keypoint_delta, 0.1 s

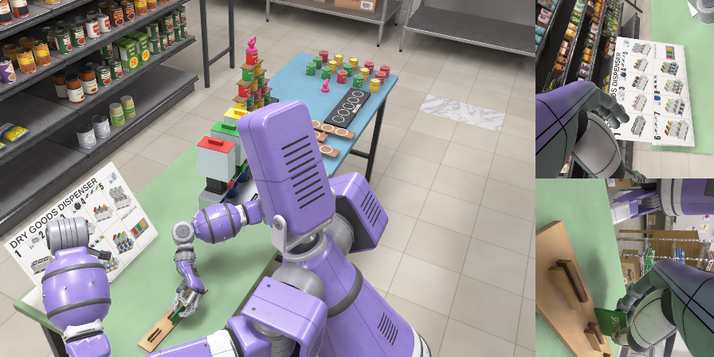R -222 1206 870, -45 62 -65, 82 0 -57, 8, tips 15 34 124, 24 55 125, 7 58 125, -10 40 66. L -450 882 767, -41 91 -6, 14 0 -99, 68, tips 15 -5 125, 24 -88 125, 7 -88 125, -10 -40 66. Base. Camera 1248, 2 63 78, 100 -3 0

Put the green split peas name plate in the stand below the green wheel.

R499502498507501497493501506t500505500i500495500m500495500r500500500 L500500500501500495499500504t500500500i500500500m500500500r500500499 B500500500
